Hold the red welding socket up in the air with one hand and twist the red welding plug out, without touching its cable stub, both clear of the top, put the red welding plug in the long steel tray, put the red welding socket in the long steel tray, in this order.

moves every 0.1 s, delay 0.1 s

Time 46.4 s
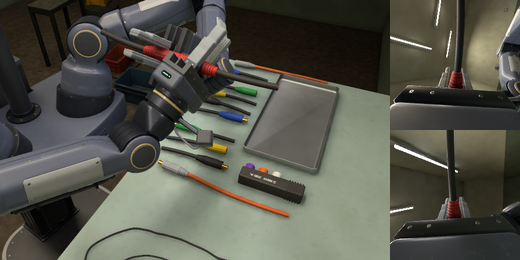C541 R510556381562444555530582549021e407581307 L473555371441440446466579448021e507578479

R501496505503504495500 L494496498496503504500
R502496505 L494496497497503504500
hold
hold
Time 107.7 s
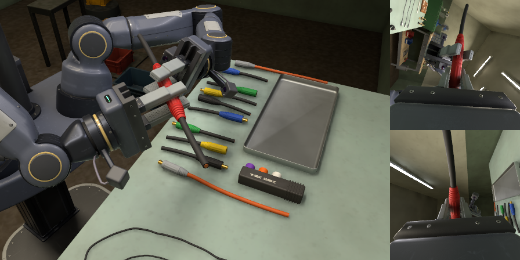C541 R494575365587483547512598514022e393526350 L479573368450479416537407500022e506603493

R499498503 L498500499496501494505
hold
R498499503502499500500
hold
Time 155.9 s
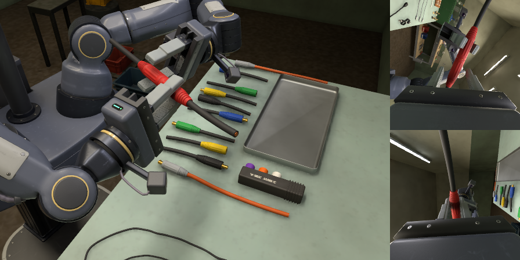C541 R492571364560481578515598512021e393537330 L477571372438494422537409478055e504588494

L498500501512501514500
L498499501511501513500
L498499501511501513500
L498499501509501511500
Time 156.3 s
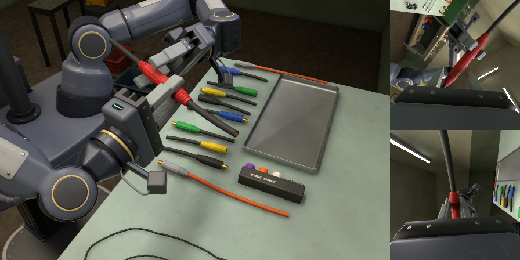C541 R492571364560481578515598512021e393537330 L476571372438495422553424463055e503583495

L499500500507501508500
L499500500505500505500
L499499500502500502500
hold
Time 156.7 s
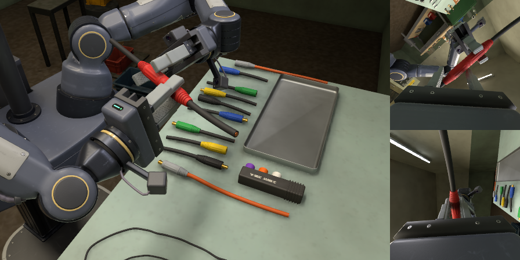C541 R492571364560481578515598512021e393537330 L476571372438495422559431457055e502580496

L499499500500500500500
hold
L498500500
L498501499500499501500
L499501499500499501496
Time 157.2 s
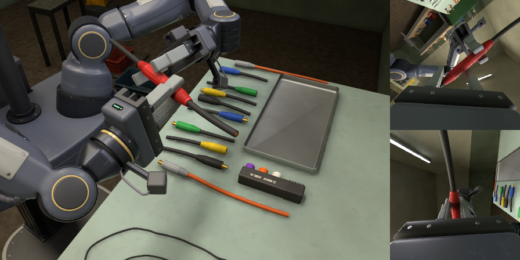C541 R492571364560481578515598512021e393537330 L476571372439495421560432458055e502581496

L499500499
hold
hold
hold
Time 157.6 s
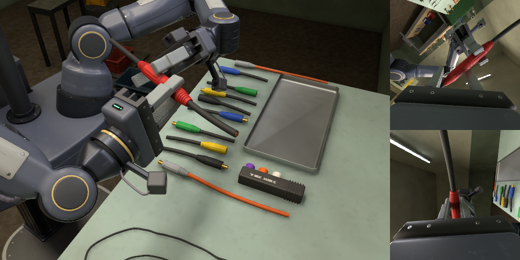C541 R492571364560481578515598512021e393537330 L476571371439495421560432458051e502581495

L499499501501500500496
hold
L498500501500500500496
hold
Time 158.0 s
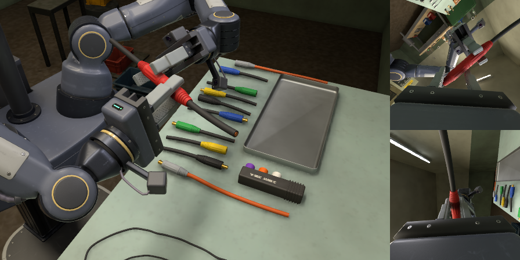C541 R492571364560481577515598512021e393537330 L476571372439495421560432458047e502581495

L498500501500500500496
hold
L498500501501500500506
hold
hold
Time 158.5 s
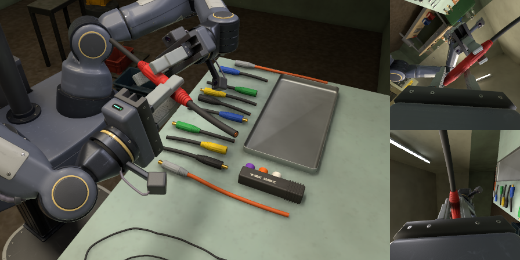C541 R492571364560481578515598512021e393537330 L476571372439495421560431459046e502581496

R499499500500500500508 L499500500501501501506
R499499500500500499500
R498498501498501496500
R498498501495502492500 L498500501
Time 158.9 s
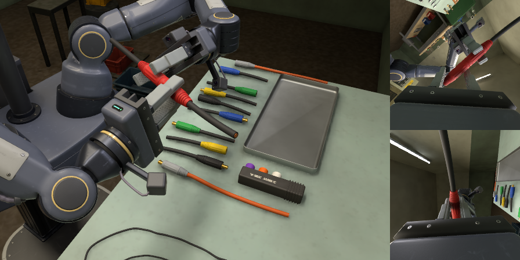C541 R492571364561481577517598512022e393537330 L476571372439494421560431458046e502581495

R498498501493503488500
R499498501492503484508
R499498501491504482500 L499500500502500501500
R499498501490504483508
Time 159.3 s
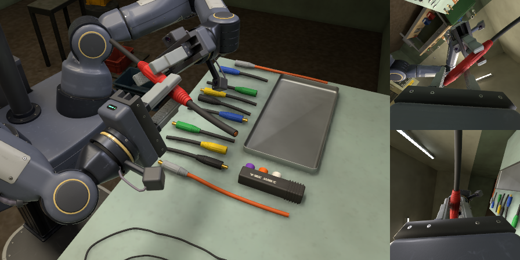C541 R492571364560476576536593501026e394539329 L476571372439495421559431459046e502581495

R498499501490505483500
R498499501490505482508
R498499502489505482508
R498498502489505482508
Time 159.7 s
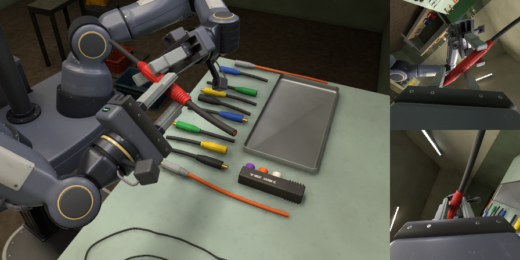C541 R492571364560472575555582487033e395540327 L476571372438495422558430458045e502581495

R497498503489505482508
R497499504489505483508 L501499499
R497500504491503488508 L502499498503498503506
R497500504494501494508 L502498498503498503500
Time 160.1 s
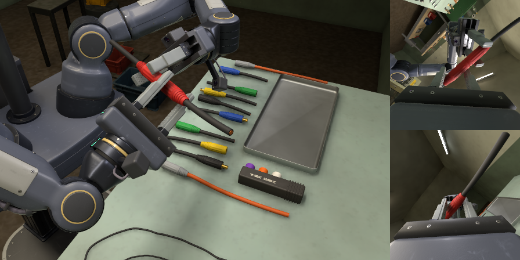C541 R492570364559467574568569476039e395541326 L475572372437495422558430458046e502581495

hold
R497500504496499497508
hold
hold
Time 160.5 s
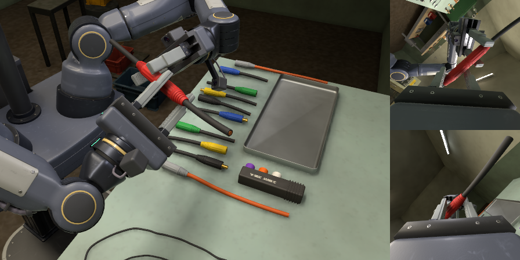C541 R492570364559468574569568475040e395541326 L475571372438495422558430458046e502581495

hold
R498499503498500498508
R499497502499500499500
R500495500500499500500
R499494499501498501500
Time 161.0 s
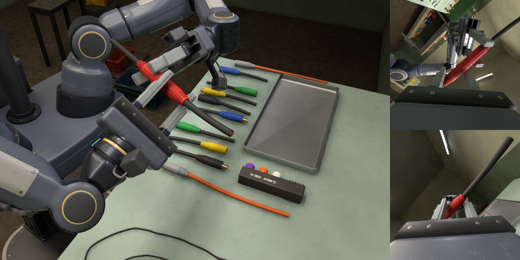C541 R492570363559468574569568475040e395541326 L476571372438495422559431458046e502581495

R498493499
R497492499
R497493500499500498500
R497494501498501496500
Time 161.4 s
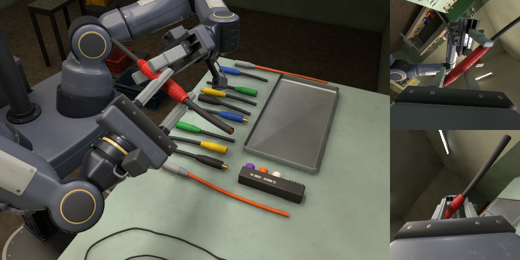C541 R492568363559468574568569476040e395541327 L476570372438494422558430460046e502581495

R497495502497502495500
R497496502496502495500
R497496502497502495500
R498496502497501495508
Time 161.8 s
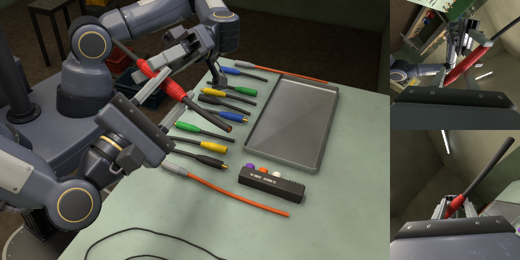C541 R491568363559468574571565472041e394540327 L475570372438493422558429460046e502582495

R498496502497501496508
hold
R498496502499500497508
R498496502499500498508
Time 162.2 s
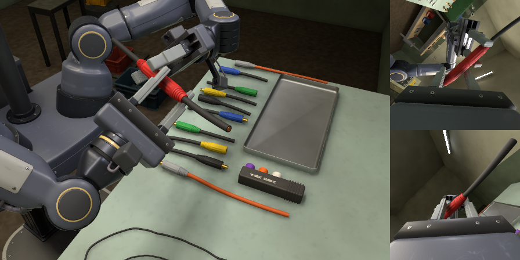C541 R491568363559468574572563470042e394540327 L476570372438493422558429460046e503582495

hold
R498496502499500498508
hold
hold
R498496502498500497508
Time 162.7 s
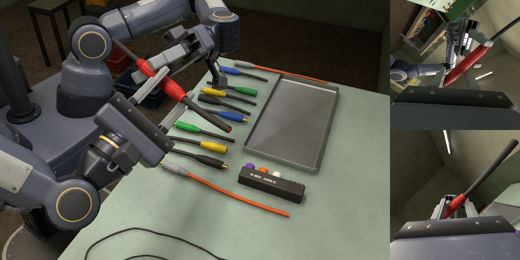C541 R491568363559468574572562469043e394540327 L476570372438493422558429460046e502582495

R498496503497501495500
R497497503496502493508
R497498504495502493508
R498499504495502493508
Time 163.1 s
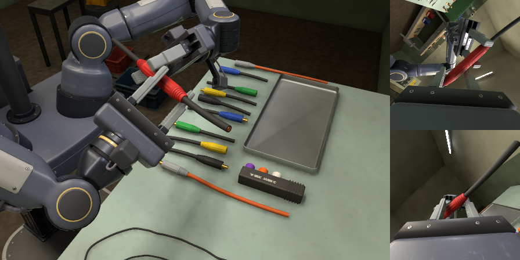C541 R491568363559467574574558466046e394540327 L476570372438493422558429460046e503582495

R498501504494502493508
R499501504495501495508
R499500504496501496508
R498499503497500497508
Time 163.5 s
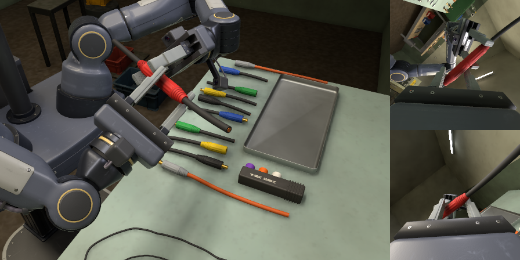C541 R491569364559467574576554463049e394541326 L476571372438494422558429460046e502582495

R498499503497500497508
hold
R499499503497500498508
hold
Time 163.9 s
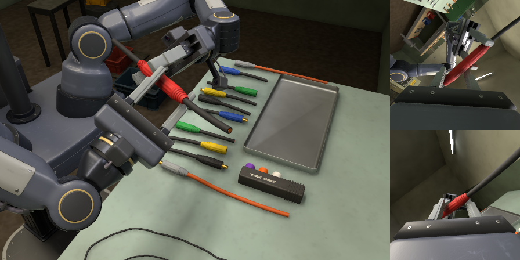C541 R491569364559467574576553463050e394541326 L476571372438494422558429459046e502582495

R499498503497500498490 L500502499504499503490
hold
hold
R499499503498501497500 L500501499505499505500
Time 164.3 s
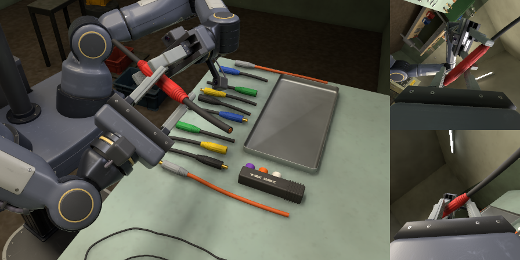C541 R491569364559467574576553463050e394541326 L476571372438494422558429460046e502582495

R499499503498501496500 L499501498506499506500
R500500503497501495500 L499500498507499508500
L499500498508499509500
R501500503494502494500 L498500498509500509500
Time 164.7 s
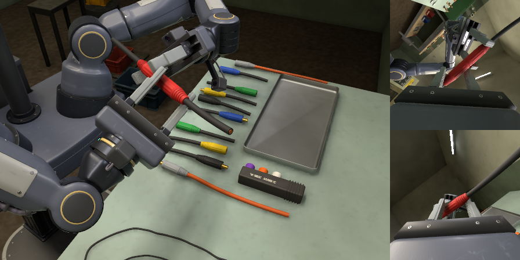C541 R491569364558465573577554465050e395542326 L476570372438492422561432459046e502582495

R500501503493503493500 L497500498509500510500
R501501503492503492500 L497499498510500511500
L496499498510500512500
R501501504491503491500
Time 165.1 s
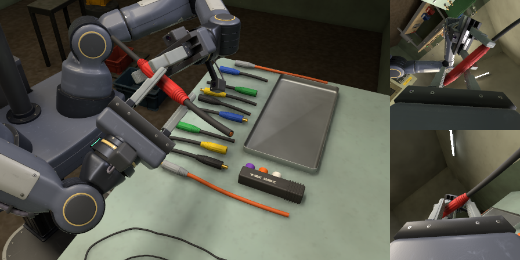C541 R491569364558463572577555467050e396542325 L476570372438491422563434458046e503583495

hold
R501501503489504492500 L496500498511499509500
R501501503
hold
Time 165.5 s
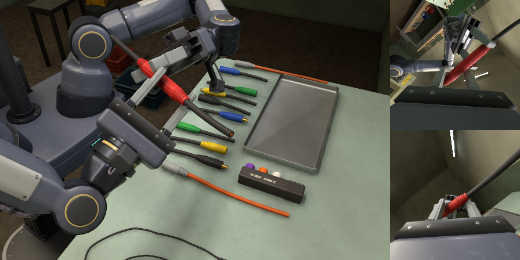C541 R491569364558462572577555467050e396543325 L476570372438491422563435458046e503583495

L497500498
R501501503489504490500 L497500498509500510500
R500501503490505489500 L498499498509500511500
R500501502490505488500 L498499498509499513500
R499501502489504487500 L498498498509499513500
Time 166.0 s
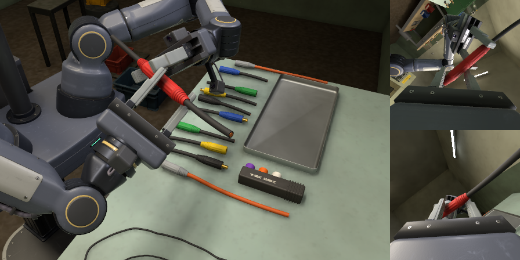C541 R491569364558460571578553467050e396543324 L476570372437488423564436458046e503584495

R499501502489504487500 L499498499509499513500
R499501502489505487500 L500498499510499514500
hold
hold
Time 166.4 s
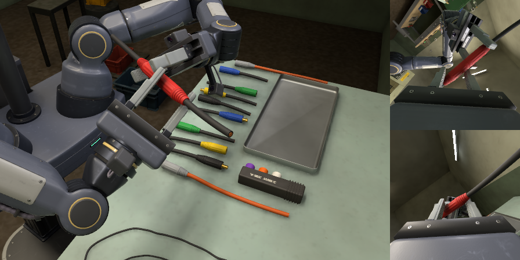C541 R491569364558456569579552467050e397544324 L476570372437485424565437458046e504587494

R498502502487504488500 L500499498511498513500
R498502501487504487500
L501499498511498512500
R499501502488504490490 L500499498510498511500
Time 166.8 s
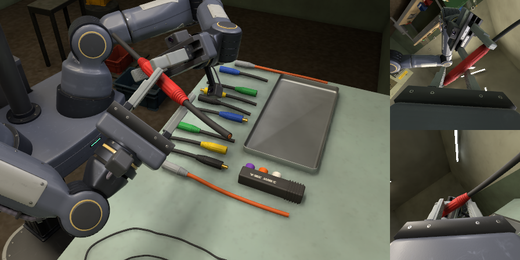C541 R490569364556455569581549466053e397545323 L476570372437483424567439458046e504587494

R499501502488504490490
R499501502489504491490
hold
hold
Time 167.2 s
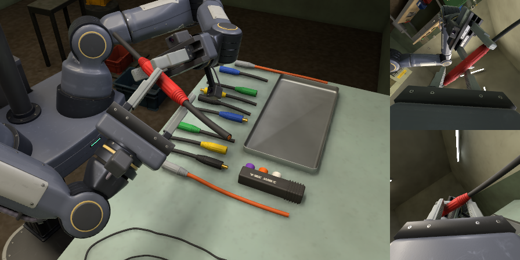C541 R490569364556455569581548466054e397545323 L476569372437482424568439458046e504588494

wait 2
R500500502490503493500 L499500498509498508500
R500500502492503494500 L499500499508499507500
R499500502493502494500 L499500499507499506500
R499500501494502495500e503498503 L499500499506499504500
R499500501495502497500 L499500499505499504500
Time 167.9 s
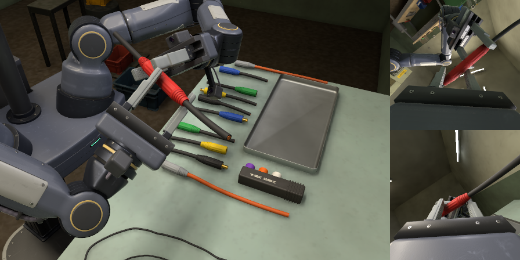C541 R490569364556454569581548466054e398545323 L476569373437482424568439458046e504588494

R499500502496502498500 L499500499504499503500
R500500502 L499500499
R500500502
hold
